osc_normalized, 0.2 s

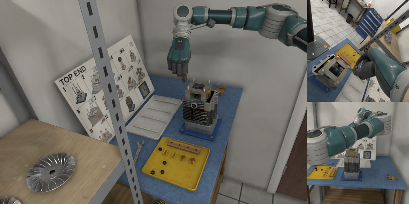R 549 -236 1053, -2 1 -100, -19 98 1, 7, tips 15 32 124, 15 63 125, 6 44 72, -10 40 65, -21 39 58. Base. Camera 308 440 1443, 41 -72 -57, -90 -43 -10

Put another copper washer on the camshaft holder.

[0.015, -0.256, 0.029, -0.010, -0.007, -0.322, 0.89, 0.000, 0.000, 0.000, 0.000, 0.000, 0.000, 0.000, 0.000, 0.000, 0.000, 0.000, 0.000, 0.000, 0.000, 0.000, 0.000, 0.000, 0.000]
